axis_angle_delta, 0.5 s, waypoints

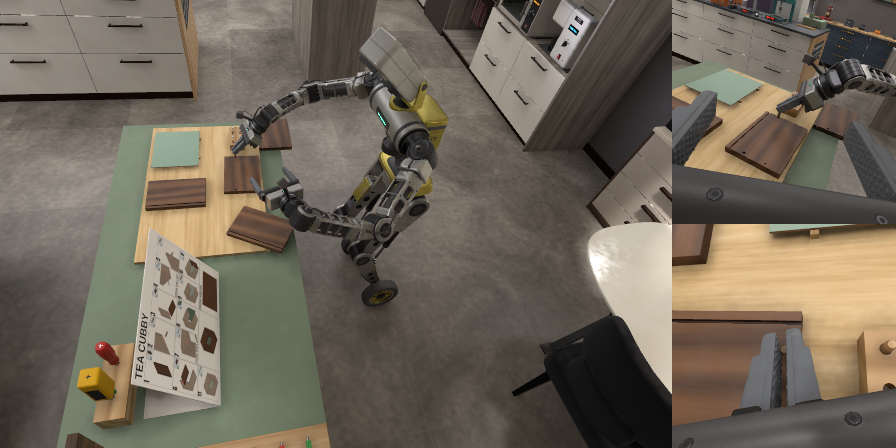R 638 -186 929, 70 7 -71, 9 -100 0, 6. L 573 198 1136, 25 -97 -7, -97 -25 0, 100. Base. Camera 737 1092 2019, -27 -58 -77, -95 30 11

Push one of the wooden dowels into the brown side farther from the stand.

right position: 0.0 0.0 -0.6; gripper: 0.0
base: 0.0 0.0 0.0
